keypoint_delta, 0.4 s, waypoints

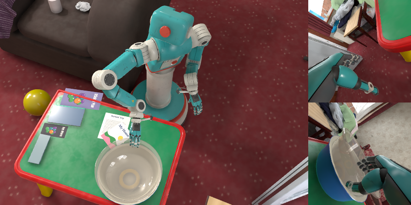R -47 1277 565, -9 87 -48, 5 -48 -88, 38, tips 10 7 82, 14 55 83, 3 55 82, -8 55 80, -18 58 72. L 227 1342 786, 0 100 0, -39 0 92, 63, tips 10 8 81, 14 -69 82, 3 -70 83, -8 -70 80, -19 -69 68. Camera 1838, 2 85 52, 100 -2 0

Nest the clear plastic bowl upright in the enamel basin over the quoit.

R503442518501502505501496496t500497500i500502500m500501500r500502500l500501500 L500500500500500500500500500
